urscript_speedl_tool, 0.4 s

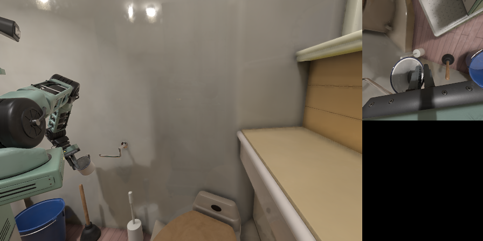R -618 447 859, 38 92 -7, -89 34 -31, 8. Camera 1064, -1 23 97, 100 4 0

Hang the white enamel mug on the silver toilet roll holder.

speedl(in_tool([-0.113, 0.014, -0.015, -0.09, 0.14, 0.30]), a=5)
rq_move(255)
